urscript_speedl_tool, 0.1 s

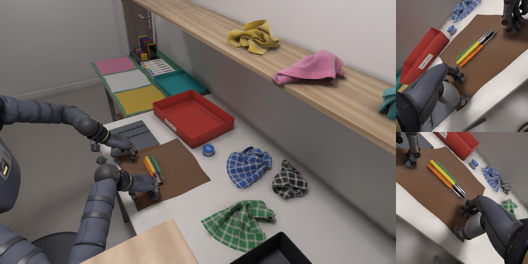R -190 773 593, 0 100 0, 77 0 63, 34, tips 15 22 125, 21 71 125, 4 72 125, -12 72 122, -27 74 109. L -297 772 775, 0 100 0, -94 0 -34, 35, tips 15 -22 124, 24 -72 126, 7 -72 125, -10 -40 66, -21 -39 60. Base. Camera 1588, 1 62 78, 100 -1 0

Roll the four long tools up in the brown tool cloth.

speedl(in_tool([-0.002, -0.007, -0.007, 0.00, 0.00, 0.00]), a=5) # right
rq_move(164) # right
set_thumb([0.000, 0.000, 0.000]) # right
set_index([0.000, 0.000, 0.000]) # right
set_middle([0.000, 0.000, 0.000]) # right
set_ring([0.000, 0.000, 0.000]) # right
set_little([0.000, 0.000, 0.000]) # right
speedl(in_tool([0.000, -0.002, 0.018, 0.00, 0.00, 0.00]), a=5) # left
rq_move(162) # left
set_thumb([0.000, 0.000, 0.000]) # left
set_index([0.000, 0.000, 0.000]) # left
set_middle([0.000, 0.000, 0.000]) # left
set_ring([0.000, 0.000, 0.000]) # left
set_little([0.000, 0.000, 0.000]) # left
set_base([0.000, 0.000, 0.00])
